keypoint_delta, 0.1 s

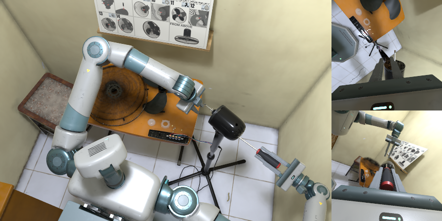R 360 1222 391, -75 2 66, 56 -50 66, 30. L 110 1210 598, 29 95 13, 59 -28 76, 25. Base. Camera 2259, -3 90 44, 100 3 0

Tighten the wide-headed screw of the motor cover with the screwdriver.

R526538491530489535498519495 L520527495521472539519490552 B500500500
